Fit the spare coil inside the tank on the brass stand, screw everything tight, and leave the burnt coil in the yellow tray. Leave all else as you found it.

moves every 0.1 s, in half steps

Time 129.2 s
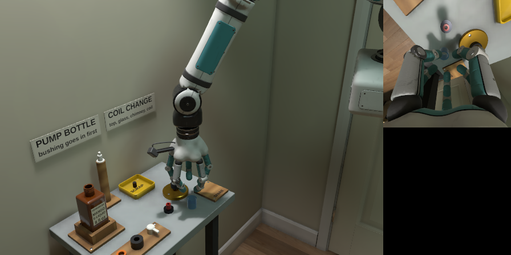C525 R495645456500600500553500585046t500469646i529490647m518525646r482525646l470491647e550497460

R508536494500466500500
R504518498500480500500
hold
hold
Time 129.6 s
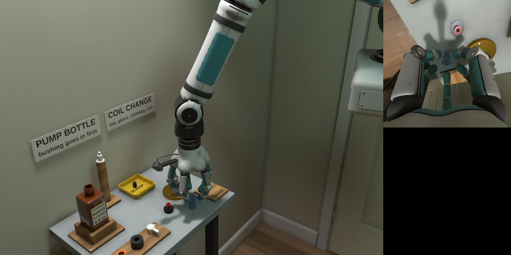C525 R496650455500600500538500592046t500469646i529490647m518525646r482525646l470491647e549500459

R503498503500500500500
R503500503t500502500i498501500m499499500r501499500l502500500
R503514501t500505500i496502500m497496500r503496500l505501500
R502526499
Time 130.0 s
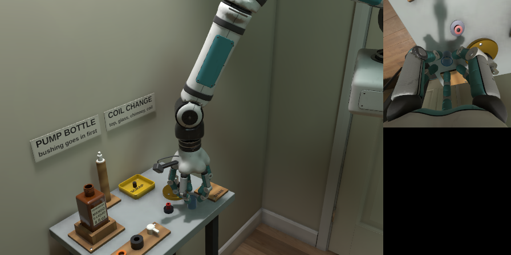C525 R496653455501600500538500592041t500472647i527491647m517523646r483523647l473491647e548502459

R502528499t500501499i497501499m499498499r502498499l503501499
R503522501t500505498i492502497m496494497r504494497l507503497
R504510500t500503500i497501500m499498500r502498500l503501500
Ri497501501m499498501r502498501l503501501
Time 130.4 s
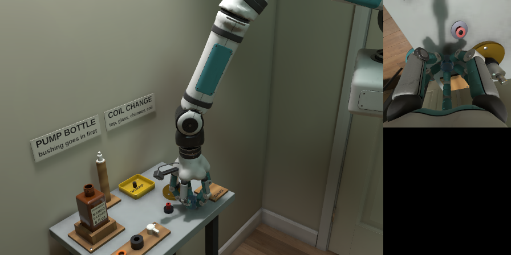C525 R496657455500600500538500592031t500476646i522493646m514519645r486519645l478493646e547506459

R503498501t500502501i498501501m499499501r501499501l502501501
Rt500504501i496501501m498498501r502497501l504501501
Ri495502500m498497500r502496500l505501500
Rt500505500i495502500m498497500r503496500l505502500
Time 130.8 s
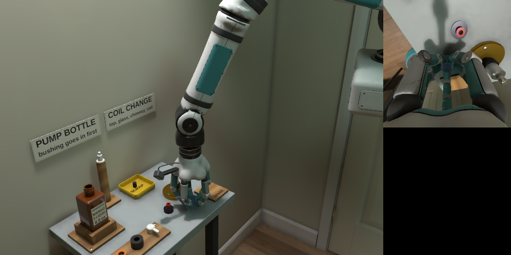C525 R496657455500600500538500592026t500480647i519494647m513518647r488517647l481494647e546506459

Rt500501500i499500499m497496500r500499500l501500499
Rt500502499i496501498m499498499r502497499l504501498
R503496501t500505497i491502496m496494497r505493496l509502496
R503484501t500509495i487504493m494491494r508490493l513504493
R501466502499498503500t500509496i486504493m493490494r508489493l514504493
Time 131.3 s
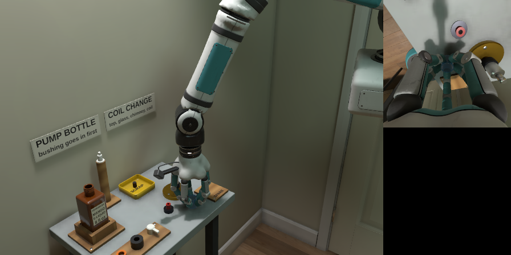C525 R496656455500600500538500592024t500481646i518494647m512516647r488516647l482494647e547505459

R500440504498484501500t500509496
R496420511500468500500
R483416527500462500500
R470424546500462500500m492492494
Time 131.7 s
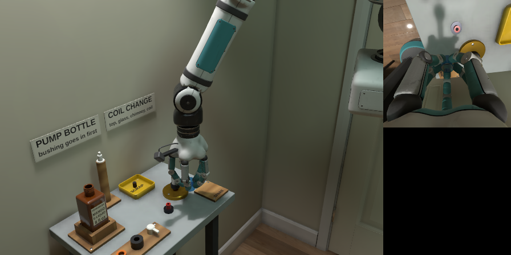C525 R494641458499600500519501598023t500481647i518494647m512516646r488516647l482494647e552493461

R457452562500462500500
R453484568502462499500
R465506554502462499500
R479514533500464500500
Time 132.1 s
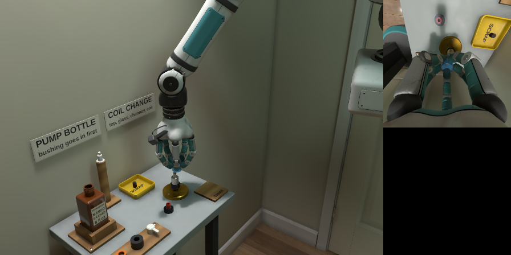C525 R484635471500600500490500600023t500481647i518494647m512516646r488516647l482494647e551495468

R493510514500478500500
hold
R503498501501500502500
hold
